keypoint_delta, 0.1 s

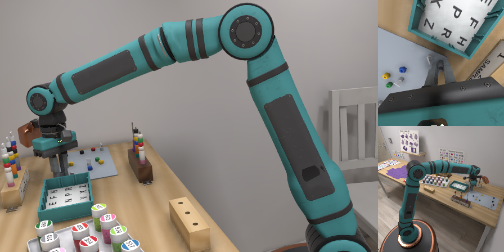R -390 354 876, 0 100 0, -54 0 -84, 15. Base. Camera 379, -1 25 97, 100 6 0

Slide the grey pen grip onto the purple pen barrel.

R502475502497501495503501503 B500500500
